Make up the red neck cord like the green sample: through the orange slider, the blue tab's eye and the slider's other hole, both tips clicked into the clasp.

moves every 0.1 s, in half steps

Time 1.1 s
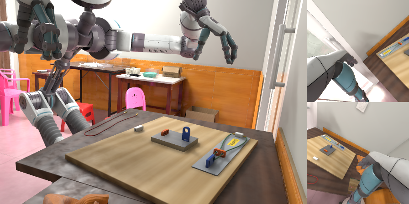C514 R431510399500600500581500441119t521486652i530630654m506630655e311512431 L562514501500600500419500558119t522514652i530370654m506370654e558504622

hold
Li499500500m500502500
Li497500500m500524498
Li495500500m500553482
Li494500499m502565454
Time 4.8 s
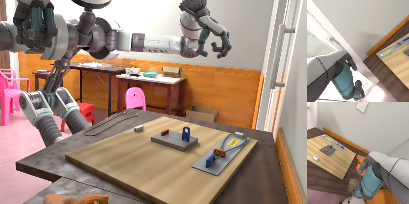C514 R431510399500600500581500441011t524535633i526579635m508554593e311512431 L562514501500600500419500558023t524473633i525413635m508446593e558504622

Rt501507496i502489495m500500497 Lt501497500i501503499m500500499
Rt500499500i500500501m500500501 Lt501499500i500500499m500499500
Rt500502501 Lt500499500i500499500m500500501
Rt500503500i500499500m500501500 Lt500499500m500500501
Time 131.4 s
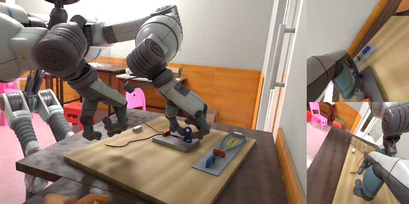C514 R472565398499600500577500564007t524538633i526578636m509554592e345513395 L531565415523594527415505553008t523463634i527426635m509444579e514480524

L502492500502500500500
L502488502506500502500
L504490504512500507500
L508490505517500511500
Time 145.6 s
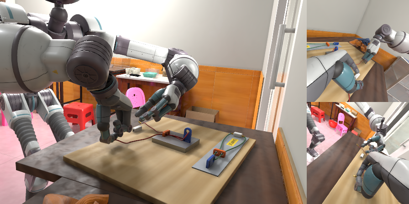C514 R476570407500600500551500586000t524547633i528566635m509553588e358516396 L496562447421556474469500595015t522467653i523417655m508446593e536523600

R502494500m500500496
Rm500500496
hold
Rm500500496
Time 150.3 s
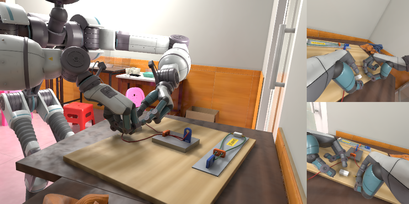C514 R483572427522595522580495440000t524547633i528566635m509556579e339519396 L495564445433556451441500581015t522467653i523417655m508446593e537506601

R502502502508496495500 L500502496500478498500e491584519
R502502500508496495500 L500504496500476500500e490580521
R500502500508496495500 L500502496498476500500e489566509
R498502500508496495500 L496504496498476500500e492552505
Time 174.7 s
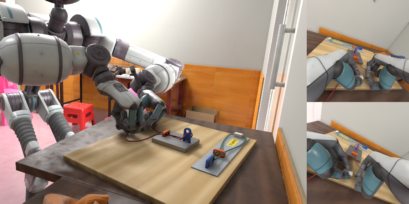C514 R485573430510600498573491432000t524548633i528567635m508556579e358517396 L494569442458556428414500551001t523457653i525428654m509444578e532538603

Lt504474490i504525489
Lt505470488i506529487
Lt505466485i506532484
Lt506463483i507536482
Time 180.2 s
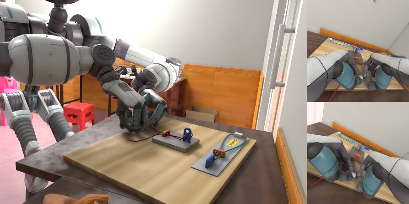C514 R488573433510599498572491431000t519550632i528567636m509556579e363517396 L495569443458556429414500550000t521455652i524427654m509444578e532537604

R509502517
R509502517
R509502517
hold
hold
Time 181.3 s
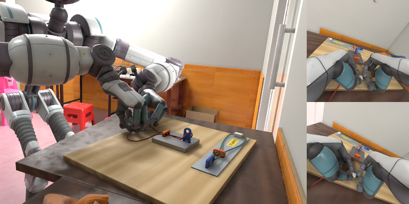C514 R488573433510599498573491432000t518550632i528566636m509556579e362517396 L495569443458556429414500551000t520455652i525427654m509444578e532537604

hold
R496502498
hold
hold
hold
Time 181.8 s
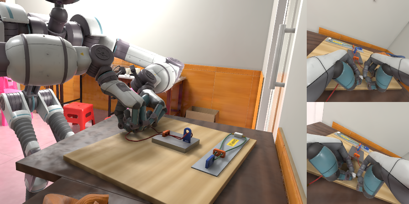C514 R487573432510599498573491432000t519550632i528566636m509556579e361517396 L494569442458556429414500551000t521455652i525427654m509444578e532538603

Rt505511494i503488493
Rt500500499i500499500
Rt499499500i499501500
Rt499499500
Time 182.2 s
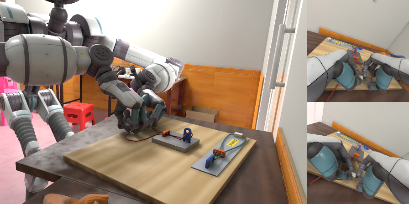C514 R487573432510599498573491432000t518549632i528567636m509556579e361517396 L494569442458556429414500551000t521455652i525427654m509444578e532538603

Rt500499500i499501500
Rt500499500i499501500
Rt501495500i499506500m500500501
Rt503492500i499509499m500499506
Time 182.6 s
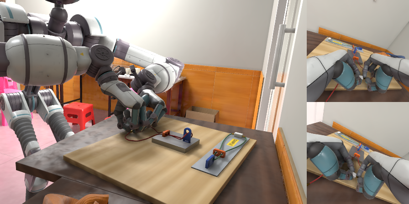C514 R487573432510600498573491432000t518547633i527570636m509556579e361517396 L494569442458556429414500551000t520455652i525427654m509444578e532538603

Rt504494500i499506499m500500507
Rt504497501i500503500m500500507
Rm500500507
Rm500499506
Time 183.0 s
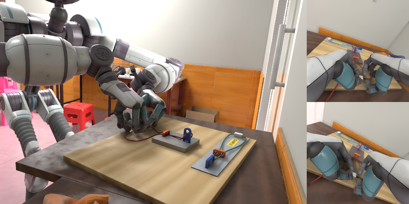C514 R487573432510600498573491432004t523541633i527576635m509555588e361517396 L494569442458556429414500551000t520455652i525427654m509444578e532538603

Rt501500500
Rm500500502
R496500496498502500500
R489498487496504502500
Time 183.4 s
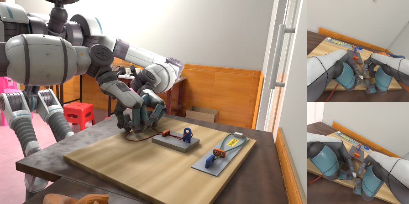C514 R487573432510599497573491432004t524541633i527576635m509554592e361517396 L494569442458556429414500551000t520455652i525427654m509444578e532538603

R484498479496506504500e492488497
R482496477496506506500
R485498483496506504500
R493498491
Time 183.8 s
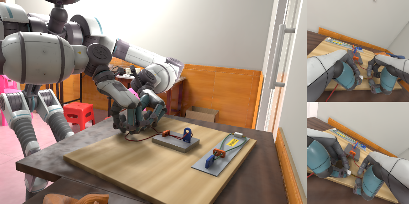C514 R483572428507600494570491429004t524541633i527576635m509555592e359515396 L494569442458556429414500551000t520455652i525427654m509444578e532538603

hold
hold
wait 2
R504502504t500504500i500497500
R505504508t500505500i500495500
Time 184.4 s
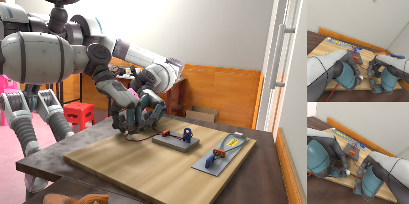C514 R483572428507600493570490429002t524542633i527575635m509554592e359516396 L494569442458556429414500551000t520455652i525427654m509444578e532538603

Ri500495500
Rt500504500i500495500
R500500500t500503500i501495500
Rt500503500i501495500
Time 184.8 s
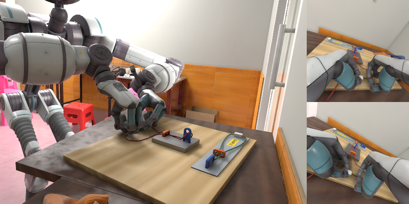C514 R484572429507600493570490429000t524547634i527569636m509554592e360516396 L494569442458556429414500551000t520455652i525427654m509444578e532538603

Rt500504500i500496500
Rt500504500i500495499
Rt500505500i501495499
Rt500506499
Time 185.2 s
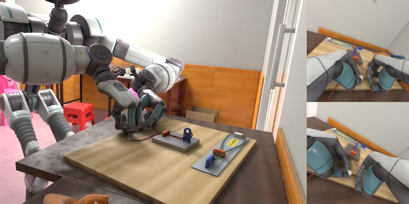C514 R484572429507600493570490429000t524550635i528565636m509554592e360516396 L494569442458556429414500551000t520455652i525427654m509444578e532538603

R504500502t500503499i500499499
R506500506t501507495i501493495m500500499
R507500509t503515490i503485490m500500496
R507500509t505522486i505479485
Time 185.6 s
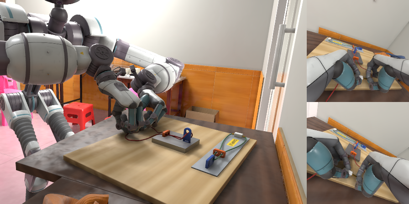C514 R484572430507600493570491429000t523551634i528566636m509555591e361516396 L494569442458556429414500551000t520455652i525427654m509444578e532538603

R509500511t505525483i505476482m500500496
R511500513m500500496
R511500515t505522485i505479485m500500496
R511500517t504520487i504481487m500500496
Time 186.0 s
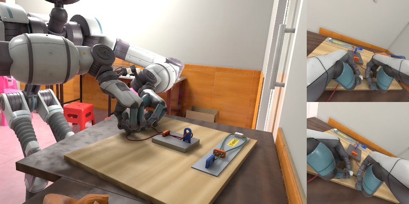C514 R485573430507600493569491429000t523552634i528565636m509555586e363517396 L495569442458556429414500551000t520455652i525427654m509444578e532538603

R513500517t504517489i504483489m500500496
R513500517t503515491i503486491
R511498515t504512493i503488493m500500499
Rt504510494i502490494m500500502
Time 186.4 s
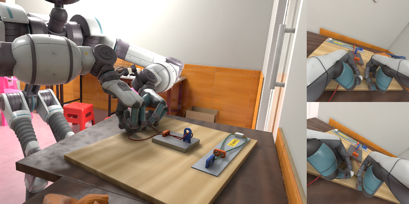C514 R487573432507600493569491428000t520552634i528565636m509555582e364517397 L496569443458556428414500551000t519454651i525427654m509444578e532537604

Rt505507496i502493496m500500503
Rt504505497i501495497m500500504
R505500510m500500504
hold
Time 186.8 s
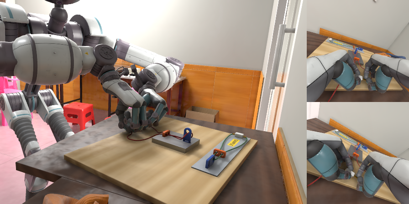C514 R487572432507600493569491429000t518551635i528565636m509555586e365517397 L495569443458556428414500551000t518454651i525427655m509444578e532537604

Rt507507496i501494496
R504500506e506492500
R500500502t507508496i501493496
R496500498 Lt510466484i507537480
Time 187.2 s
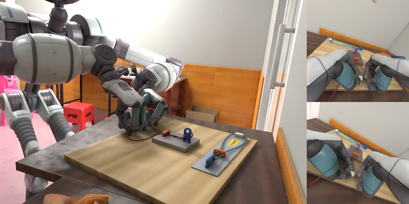C514 R487572432507600493569491429000t518551634i528565636m509555587e365516397 L495569443458556428414500551000t518454651i525427655m509444578e532537604

R494500496t507509495i502492495m500500499
R496500496i502491495
Rt506510494
Rt506511494i501491495
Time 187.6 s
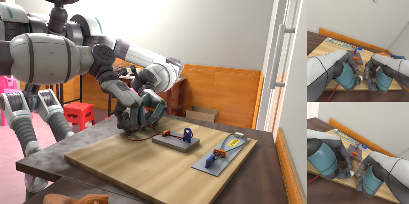C514 R486572431507600493570491429000t520551635i529564635m509555587e363516396 L495569442458556429414500551000t518454651i524427654m509444578e532537603

Ri501491494
Rt506512493i502490494m500500499
hold
Rt506507495i501495496m500500501
Rt505497498i500505499m499500503
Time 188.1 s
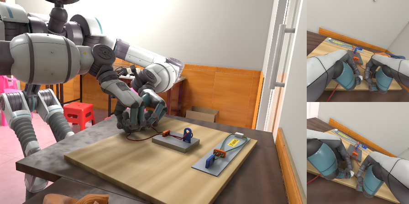C514 R486573431507600493570491429000t519550634i528563635m509555587e363516396 L495569442458556429414500551000t519454651i524427654m509444578e532537603

Rt504491499i498512500
Rt504490500i498512501m500500503
Rt503493500m500500503
Rt501497500
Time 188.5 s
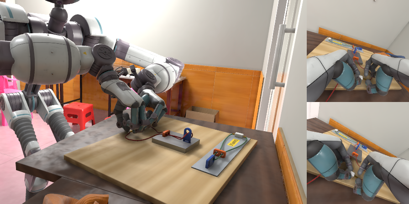C514 R486572431507600493570491429004t524540633i526576636m509554591e363516396 L494569442458556429414500551000t520455651i524427654m509444578e532538603

Rm500500502
Rt499500500m500500502
Rt500501500
R498500498
R494500494
R489500487
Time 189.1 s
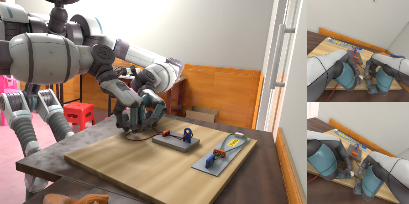C514 R485572431507600493570490429004t524541633i526576636m509554593e363516396 L494569442458556429414500551000t520455651i524427654m509444578e532538603

R487500483
R487498483
R491500489
R496500496
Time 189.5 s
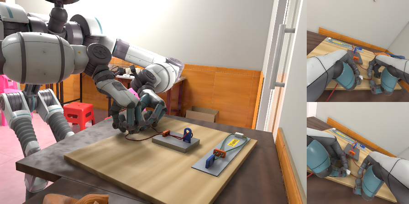C514 R483572428507600493570490429004t524541633i526576636m509554593e359516396 L494569442458556429414500551000t520455651i524427654m509444578e532538603

hold
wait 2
Rt500496500i500503500
Rt500495500i500504500
hold
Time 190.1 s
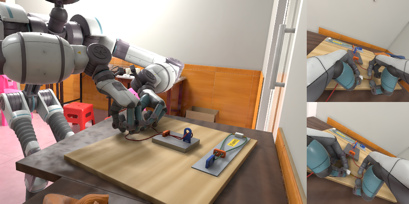C514 R483572428507600493570490429008t524538633i526579636m509554593e359516396 L494569442458556429414500551000t520455652i524427654m509444578e532538603

hold
hold
hold
R500494500
R500478498
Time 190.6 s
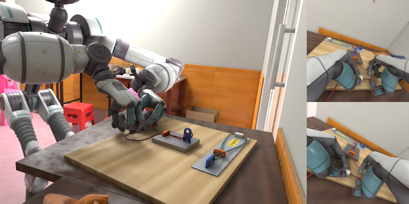C514 R483571428507600493570491429011t524536633i526580636m509554593e359516396 L494569442458556429414500551000t520455652i524427654m509444578e532538603

R496468494504498498500e486480497
R493466487513494493500
R486468475525490488500
R479468462538486481500
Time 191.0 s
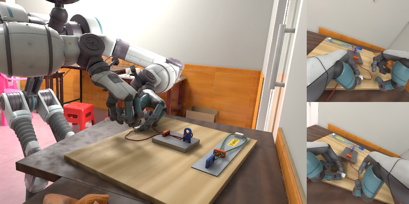C514 R482564425512599505573494432011t524536633i526580636m509554593e352513395 L494569442458556429414500551000t520455652i524427654m509444578e532538603

R473464456544484475500
R473462456546484473500e383502508
R477468460540486475500e405498509
R484476467532488480500
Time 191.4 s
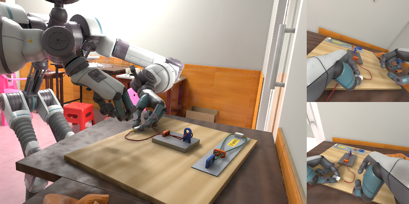C514 R477557418526590534579500439011t524536633i526580636m509554593e330513396 L494569442458556429414500551000t520455652i524427654m509444578e532538603

R489486479521492487500
R497492490511496493500
hold
hold
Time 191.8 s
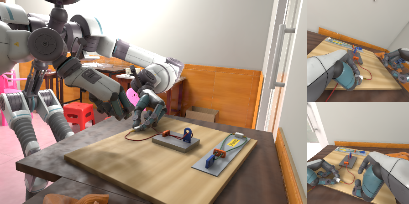C514 R477555417529587540581500441011t524536633i526580636m509554593e325514397 L494569442458556429414500551000t520455652i524427654m509444578e532538603

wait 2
Lt504482494i503520493
Lt500501500i500501500
Li500499500
hold
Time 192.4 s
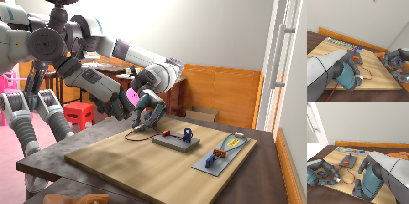C514 R477555417529587540581500441011t524536633i526580636m509554593e325514397 L494569442458556429414500551002t521457652i524425655m509444578e532538603

Lt499500499i500500499
Lt499501500
L500502500t499505500i499496500m500500501
Lt500511501i499491500m500500502
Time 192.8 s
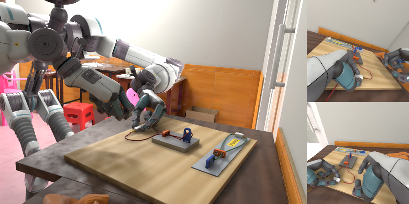C514 R477555417529587540581500441011t524536633i526580636m509554593e325514397 L494569442458556429414500551004t521458652i524423654m509444579e532538603

Lt500513501i499491500m500501505
Lt499512501i499496500m500502510
Lt499508501m500500507
Lt499505501i500502500m500500503
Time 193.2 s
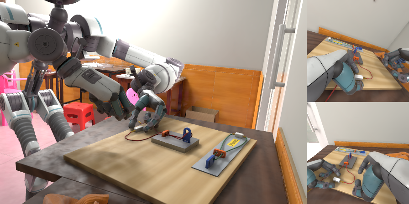C514 R477555417529587540581500441011t524536633i526580636m509554593e325514397 L494569442458556429414500551019t522469652i523415654m509446586e532538603

L500492502t499503501m500500503
L504478506t499501501m500500503
L509468511502504496500t499498500
L513468519509512491500t500495500m500500503
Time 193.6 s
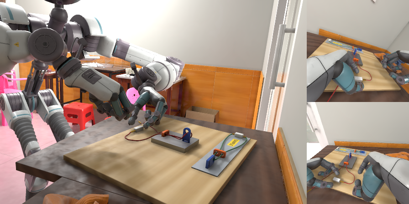C514 R477555417529587540581500441011t524536633i526580636m509554593e325514397 L495566443458557429414500552021t521472654i523417654m509445590e533535604

L518470527517522481500e515430519
L525470538526530472500t500497500e514414523
L529468546532536468500t500498500e515398521
L531466548535538466500
